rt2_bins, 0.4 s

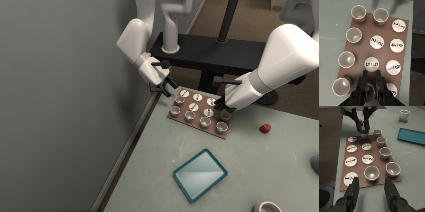R 538 -207 80, 26 80 -54, 95 -31 1, 49. L 572 6 85, 2 -47 -88, -100 -4 0, 16. Camera 943 -96 560, -52 -22 -82, -29 95 -7

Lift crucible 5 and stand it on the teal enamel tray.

0 130 133 119 128 128 128 115 128 128 128 128 128 128 208
